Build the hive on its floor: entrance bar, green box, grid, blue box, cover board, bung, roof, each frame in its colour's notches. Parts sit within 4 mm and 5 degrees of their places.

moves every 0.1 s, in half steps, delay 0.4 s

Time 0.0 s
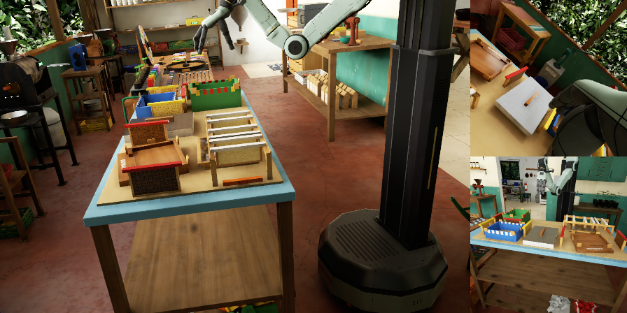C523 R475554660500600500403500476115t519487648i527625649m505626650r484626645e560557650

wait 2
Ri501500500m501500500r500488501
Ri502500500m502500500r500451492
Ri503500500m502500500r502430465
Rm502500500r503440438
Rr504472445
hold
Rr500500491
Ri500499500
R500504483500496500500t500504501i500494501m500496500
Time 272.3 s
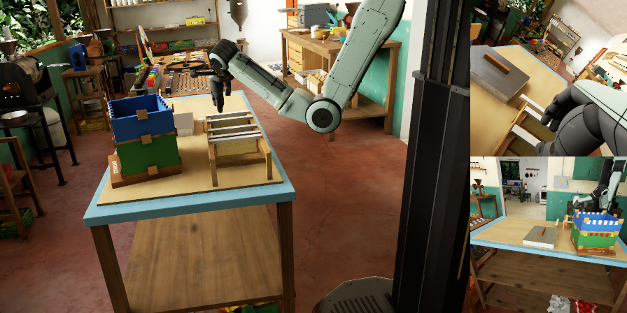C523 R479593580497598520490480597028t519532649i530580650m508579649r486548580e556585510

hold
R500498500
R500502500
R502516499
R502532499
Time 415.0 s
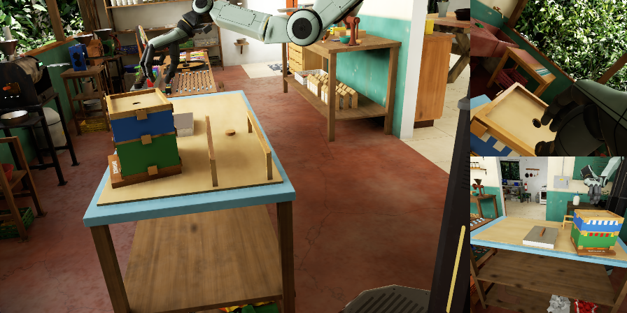C523 R433558555475596490409473468027t520533649i530580650m508580650r486548580e549527536

B505500471
R500500506 B506500461
B508500452
R503500503 B509500446
R503500501 B509499440
B510499436
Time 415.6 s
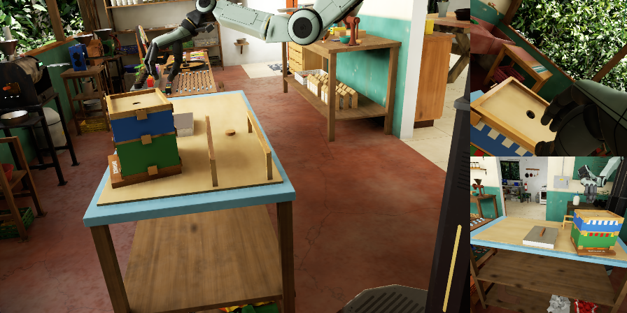C523 R436558564474596492408473472027t520533649i530580650m508580650r486548580e550527540

R503498501 B511499434
B511499432
B511499431
B511499434
B511499437
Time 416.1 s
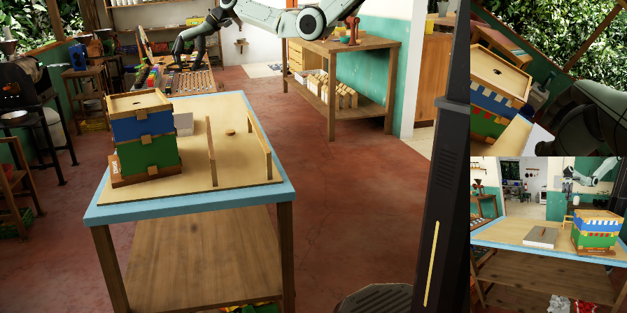C523 R453558606473596497404473491027t520533649i530580650m508580650r486548580e561527559

B510499442
B509500448
B507500456
R497500499 B506500465
R497498497 B505500475
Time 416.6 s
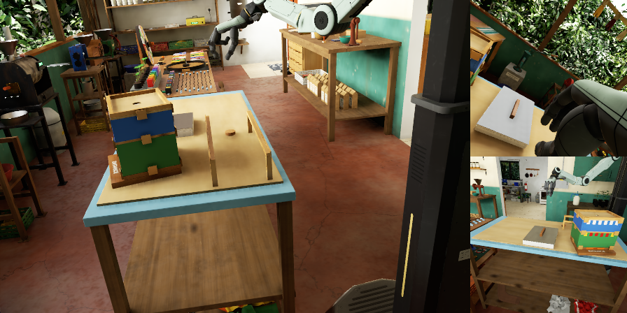C523 R485558649473596503405473514027t520533649i530580650m508580650r486548580e578527578

B503500485
R497500497 B502500494
B506500502
B515500507
B525500508
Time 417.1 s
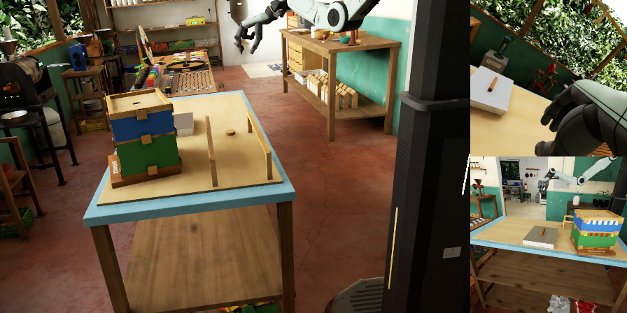C523 R509558672473596507408472528027t520533649i530580650m508580650r486548580e590527588

B533500507
B541500508
B548500511
B553500513
B557500515
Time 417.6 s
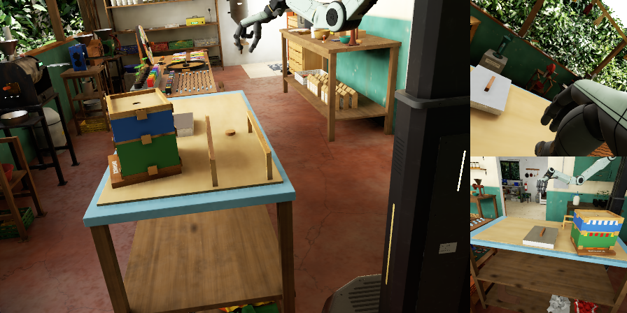C523 R506557675473596507408472527027t520533649i530580650m508579650r486548580e588527593

R498502501 B559500517
B560500519
B558500519
B555500518
B550500517
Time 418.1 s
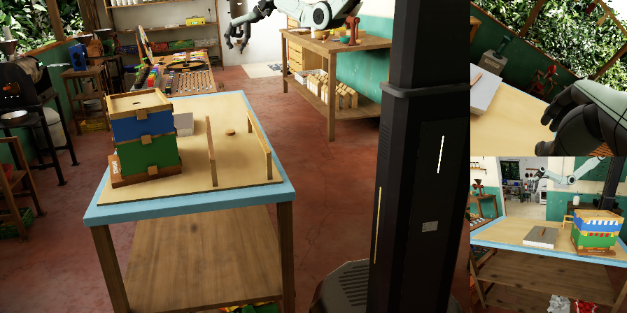C523 R495558696473596506407473523027t520533649i530580650m508579650r486548580e581527618

B544500516
B537500514
B529500510
B520500507
B510500504
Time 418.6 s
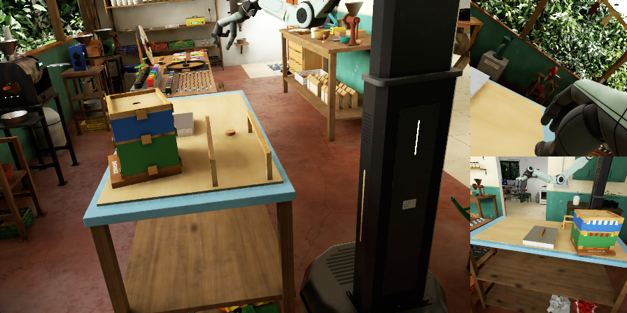C523 R480559719473596504405473516027t520533649i530580650m508579650r486548580e571527646

B502500504
B500500506
B500500512
B501500517
B502500522
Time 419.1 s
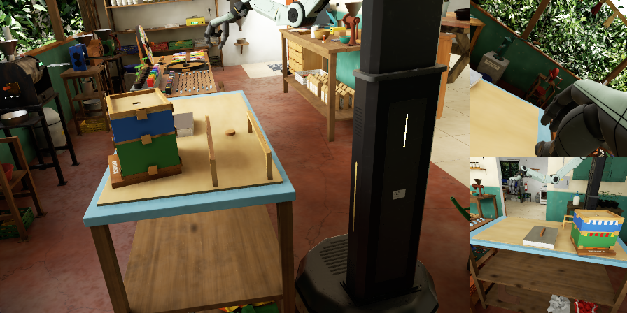C523 R472559728473596503405473513027t520533649i530580650m508579650r486548580e566527658

R498502501 B503500527
B503500532
R499498496 B503500536
B504500541
B505500545
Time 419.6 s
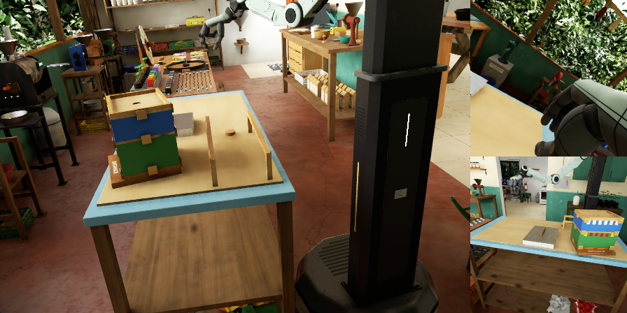C523 R464558721473596502404473509027t520533649i530580650m508579650r486548580e562527656

B505500549
B505500553
R499500498 B505500556
B505500559
B505500562
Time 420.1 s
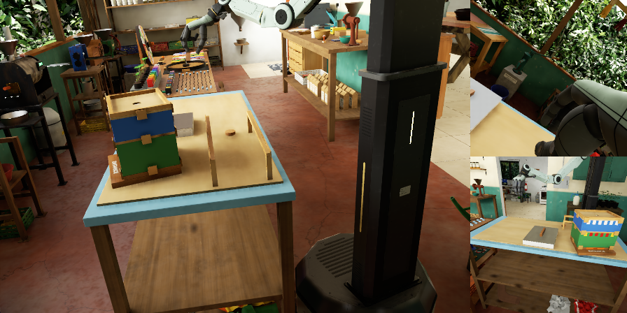C523 R444558699473596498404473495027t520533649i530580650m508579650r486548580e550527649

B506500565
R500500500 B506500566
B507500568
B507500569
R501498497 B507500570
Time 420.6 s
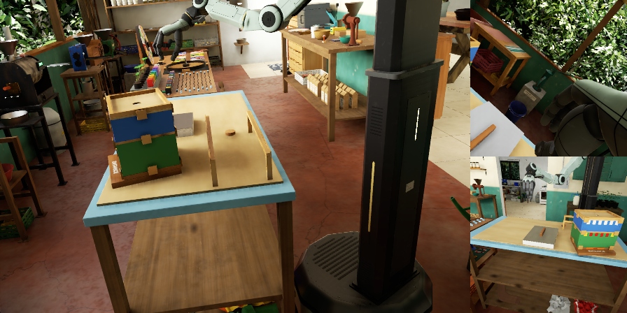C523 R420558662474596492407473474027t520533649i530580650m508580650r486548580e534527636

B506500570
B506500570
B506500569
B507500568
B507500567
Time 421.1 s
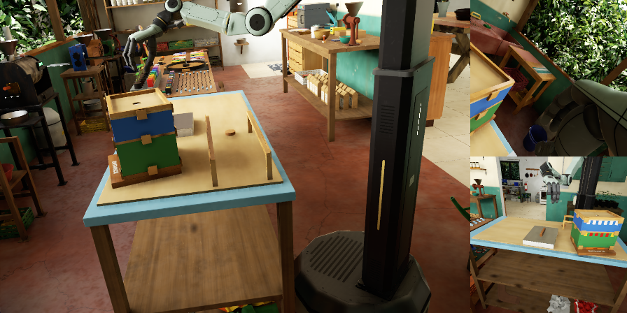C523 R404558617477596486416473453027t520533649i530580650m508579650r486548580e520527616

B506500566
B506500564
B506500560
B505500557
R499500503 B505500554
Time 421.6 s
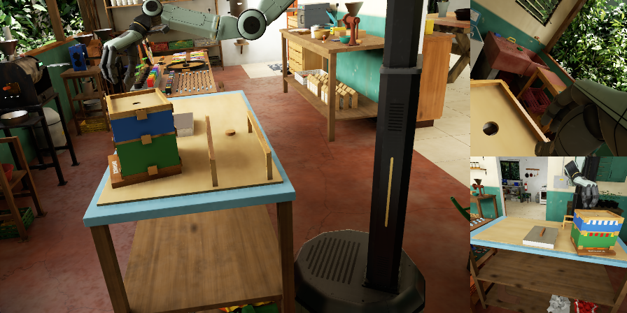C523 R399558559482596480433473431027t520533649i530580650m508579650r486548580e511527593

B505500551
B505500547
B504500542
B504500538
B503500533
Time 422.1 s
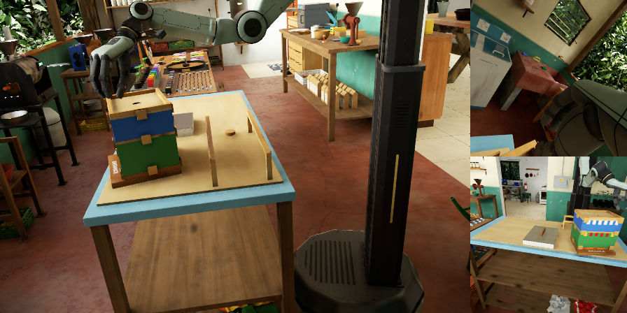C523 R407558513487596476450473418027t520533649i530580650m508580650r486548580e508527572

B503500528
R499500503 B502500523
B502500519
R500498504 B501500513
B501500507
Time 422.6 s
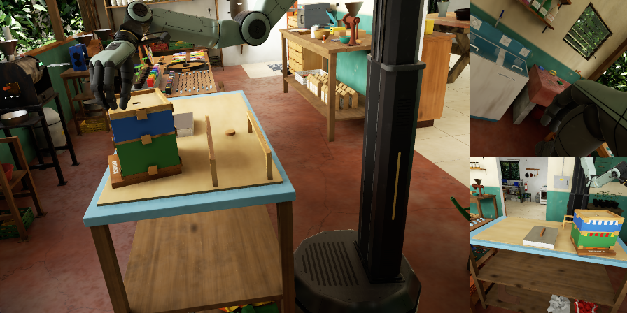C523 R419558483490596475464473411027t520533649i530580650m508580650r486548580e509527558

hold
hold
R504500518500508500500t500499500
R509502535502518499500t500496500i500504501m500504500
R513504553504528499500t500492500i500507501m500508500
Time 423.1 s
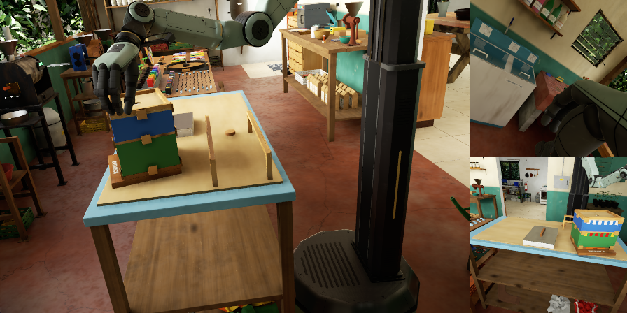C523 R424558473492596474469473409027t520533649i530580650m508580650r486548580e510527552

R516504565504534499500t500490500i500510500m500510500
R518504570504534499500t500490500i500510500m500510500
R517504568503534497500
R516506566503536497500
R520506565503536497500
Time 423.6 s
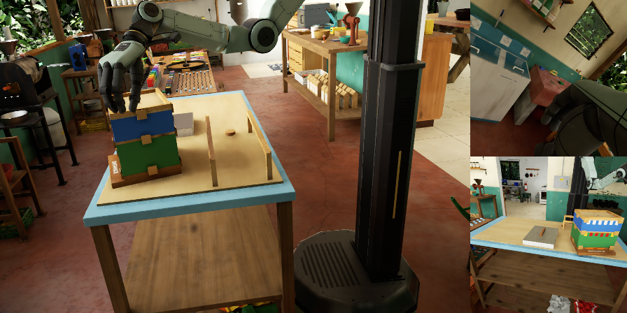C523 R426558480489597476458474413035t519529649i530583650m508583650r486548580e516534556

R523506566503536497500
R521506567505536496500
R521506567505536496500
R520506565503536497500
R522506564503536497500
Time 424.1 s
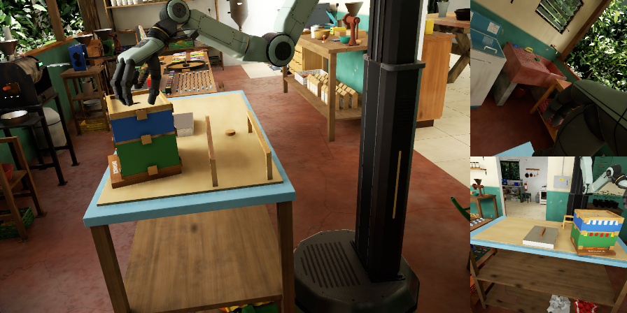C523 R430560499484597483431477431054t519520649i530593650m508593650r486548580e529547563

R522504564503536497500
R525506566503536497500
R525508566504536494500
R524510564502534495500
R523512562502536495500
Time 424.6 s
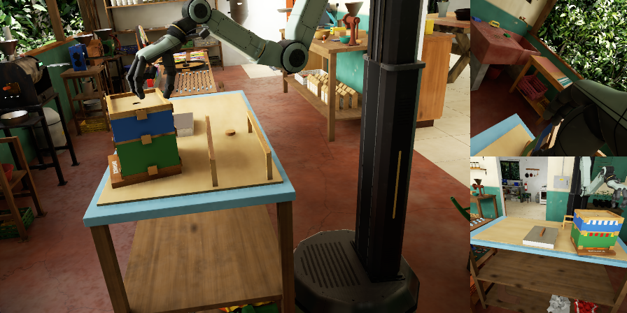C523 R436561517482598490411480458054t519520649i530593650m508593650r486548580e540553568

R526516563502536495500
R527516560502536495500
R527518560502536495500
R527522560502536495500
R527528560500536496500
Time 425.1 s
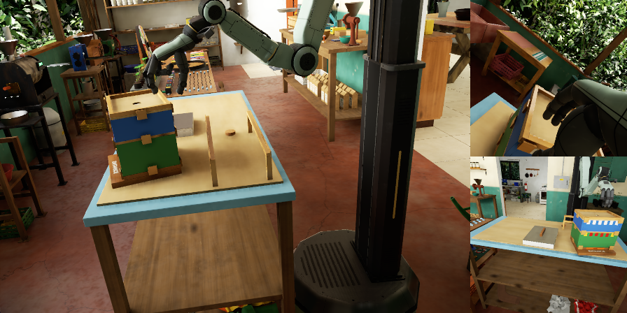C523 R443563535484599497402484491054t519520649i530593650m508593650r486548580e549557572

R529534560500534496500
R529538560500534496500
R531542559500536496500
R531546559500536496500
R530546557500536496500
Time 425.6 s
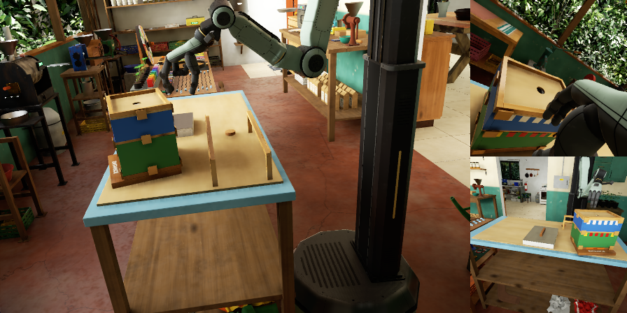C523 R451569553487599502404487524054t519520649i530593650m508593650r486548580e557560575

R532546556500536496500
R532542556499536498500
R532542556499536498500
R531544555499536496500
R533544554499536496500
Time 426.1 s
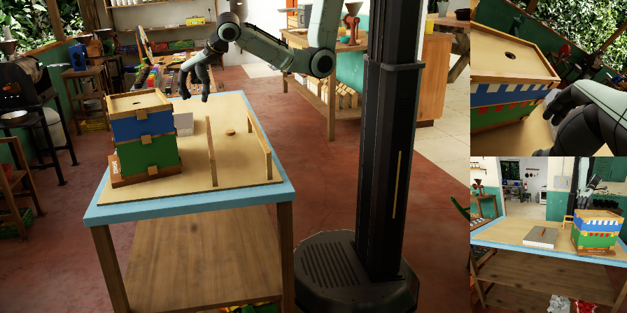C523 R458579567492600504415491552054t519520649i530593650m508593650r486548580e565562579

R533542554497534497500
R533544554497534499500
R534548551499536498500
R534556551499536496500
R534562551497536497500
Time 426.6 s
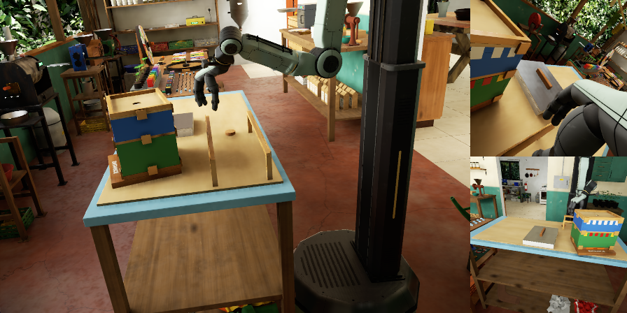C523 R467591583496600504438494578054t519520649i530593650m508593650r486548580e571563582

R533564548497534499500
R531560544497530499500
R525546533500524500500
R517530522500518500500
R509514512
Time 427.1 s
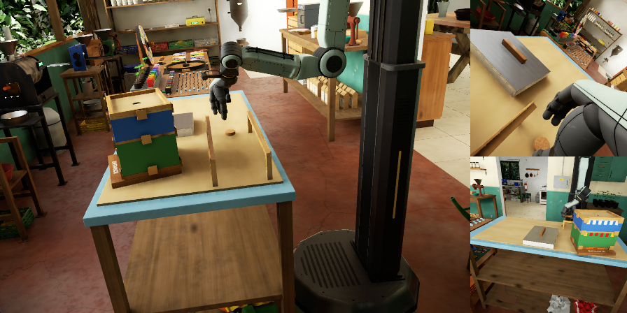C523 R478607599499600501471498596054t519520649i530593650m508593650r486548580e575563584

hold
hold
hold
R497518499
R497536497499500498500
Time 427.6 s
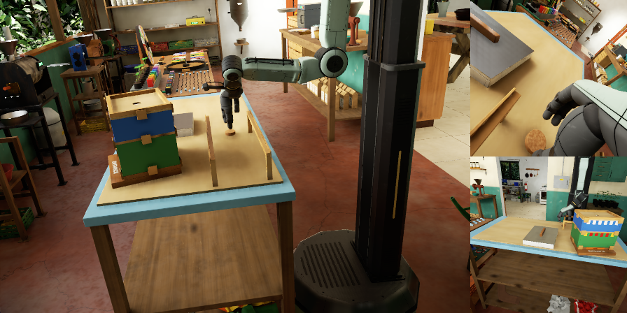C523 R484618607499600500490500600054t519520649i530593650m508593650r486548580e577563584

R499540498
R500534500
R500520500
hold
hold
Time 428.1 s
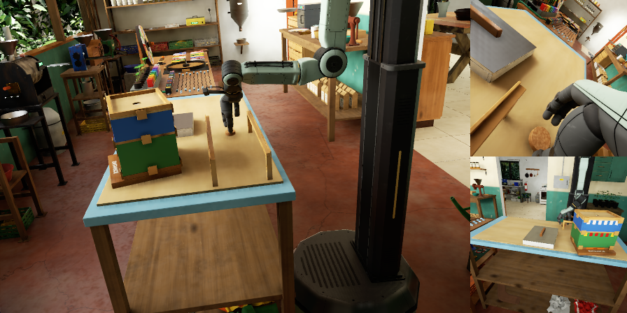C523 R483622607500600500490500599054t519520649i530593650m508593650r486548580e576563584

Rt500505500i500497500m500498500
Rt500508500i500494500m500495500
Ri500491500m500491500
Rt500505500m500490500
Rt500505500i500494500m500495500
Rt500505500i500495500m500495500
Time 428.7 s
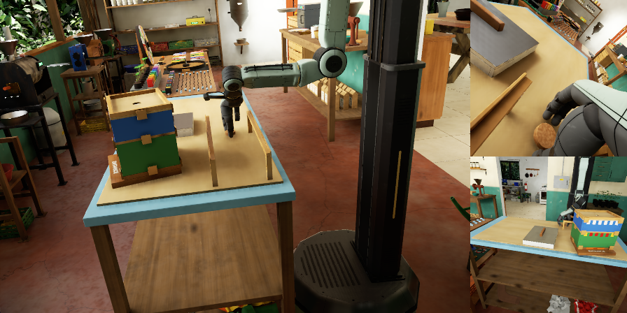C523 R483626606500600500490500599053t519520649i530592650m508593650r486548580e576563584

Rt500503499i500498499m500499499
Rt500506498i500497499m500497499r500501498
Rt501510497i500496498m500495498r500500496
hold
Rt501510498i499495499m500494498r500500497
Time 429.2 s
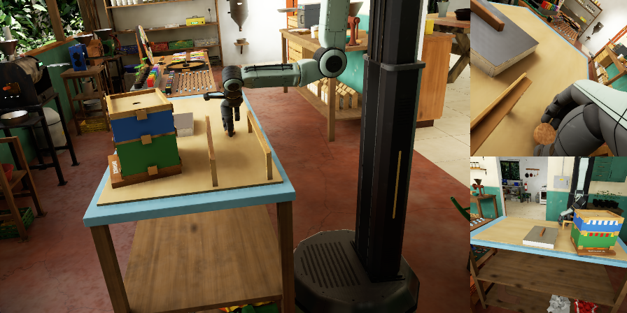C523 R483626606500600500490500599036t520528649i530583651m508583650r486548580e576563584

Rr500500497
Rr500500497
Rr500501497
Rr500501497
R500496500
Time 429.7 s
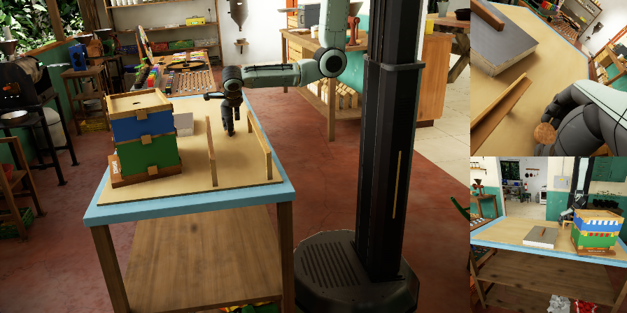C523 R483626606500600500490500599034t520529648i531582649m508583650r486548576e576563584

R500478500r500501497
R497456499
R486438492500496500500
R472428483500492500500r500501498
R457422471500488500500
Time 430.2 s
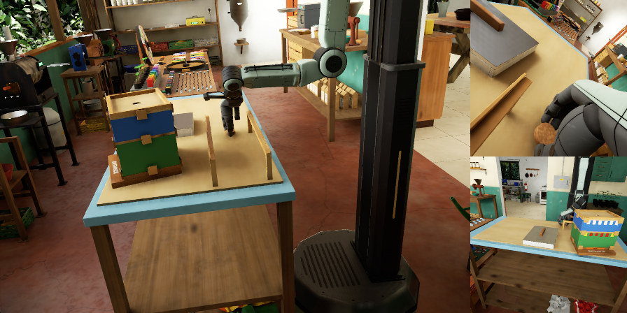C523 R483626606500600500490500599034t520529648i530582650m508583650r486549571e576563584

R446420465500484500500
R441422462500482500500
R440424460499482498500
R439428457499482498500
R436430454500482500500
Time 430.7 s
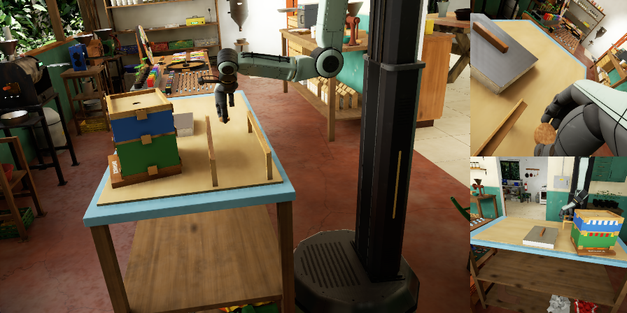C523 R478609603500600500484500599034t520529648i530582650m508583650r486551568e572563583

R435432452500480500500
R434434450500480500500
R434436450500480500500
R435434447498480501500
R435434447498480501500
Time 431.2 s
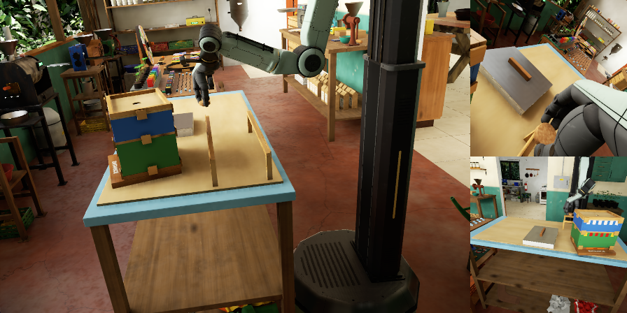C523 R461588591500600500468500595034t520529648i530582650m508583650r486551567e554560579

R437436447500480500500
R437442445501480502500
R435452439499478503500
R431482434498478501500
R427510431498478501500
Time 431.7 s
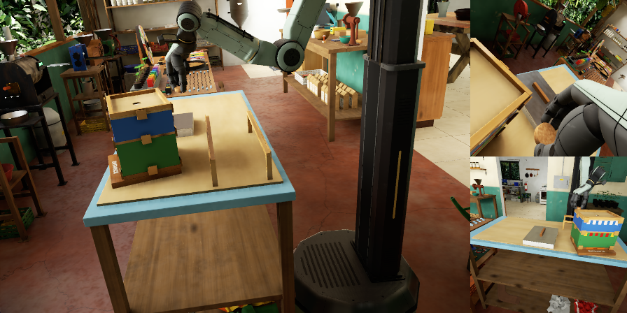C523 R443570577501600500450500587034t520529648i530582650m508583650r486551567e536552572

R431524430499476503500
R438524436499478503500
R451520450499484503500
R468512465499490503500
R486508484499494503500
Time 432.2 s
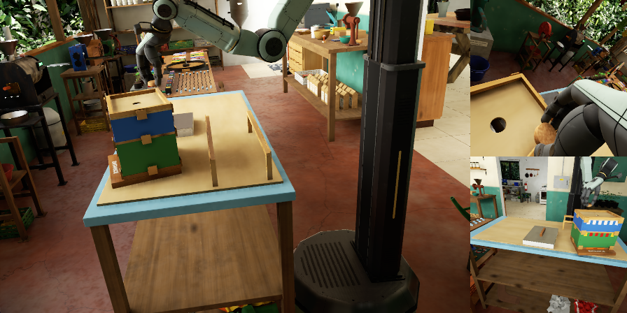C523 R426561562501600501435500576034t520529648i530582650m508583650r486551567e521541564

hold
hold
hold
R500500500
hold
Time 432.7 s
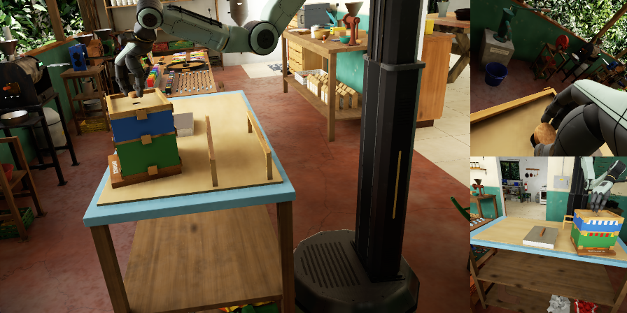C523 R413566548500600501424500565034t520529648i530582650m508583650r486551567e515535560

R500506500
R502514499
R502520499
R501520497
R499518498
R500514500
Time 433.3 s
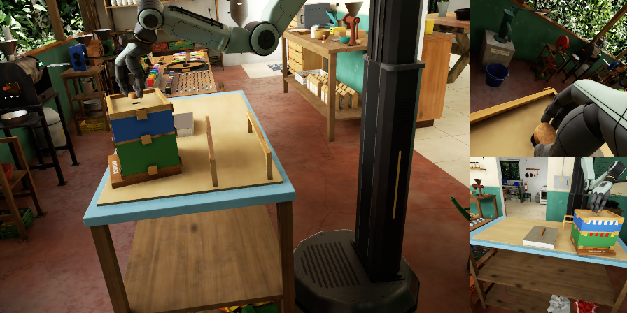C523 R413567548500600500424500565034t520529648i530582650m508583650r486551567e516536560

R501510502t500505499i500497499m500497499
R501508502t500501500i500501500m500500501
Rt500499500m500501500
Ri500501500m500501500
Rt500499500i500501500m500501500
